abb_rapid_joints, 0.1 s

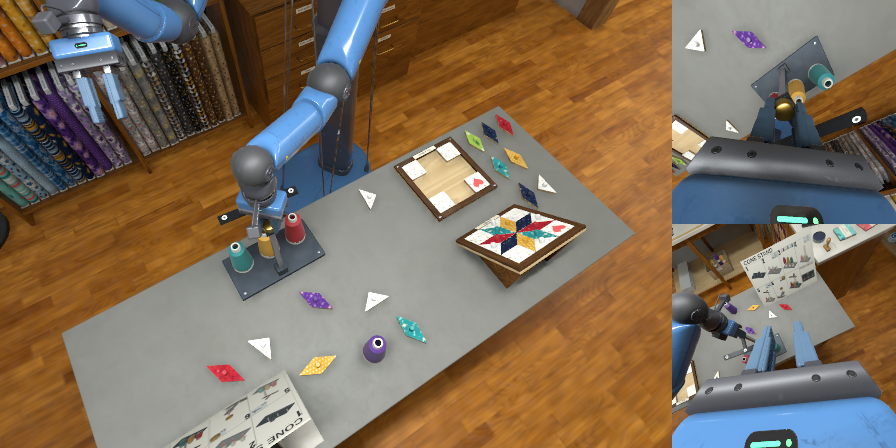R joints -8 64 80 24 -102 162, 757 -38 1462, 55 47 -69, 64 -77 -1, 28. L joints -1 54 55 0 -110 -168, 709 207 1172, 0 0 -100, 20 -98 0, 27. Torso joints 840. Base. Camera 1051 524 2005, -43 -19 -88, -42 91 1
T_ROB_R: MoveAbsJ [-7.6,64.3,80.1,23.5,-101.8,161.7], vmax, fine, tool0;
T_ROB_R: g_MoveTo 27.9;
T_ROB_L: MoveAbsJ [-0.8,54.5,55.2,-0.1,-109.6,-167.5], vmax, fine, tool0;
T_ROB_L: g_MoveTo 27.1;
Set_torso [839.7];
Set_base [0.0,0.0,0.0];

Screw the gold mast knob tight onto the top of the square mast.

T_ROB_R: MoveAbsJ [-7.6,64.3,80.0,23.5,-101.8,161.7], vmax, fine, tool0;
T_ROB_L: MoveAbsJ [-0.8,54.7,54.8,-0.1,-109.3,-167.5], vmax, fine, tool0;
T_ROB_L: g_MoveTo 42.1;
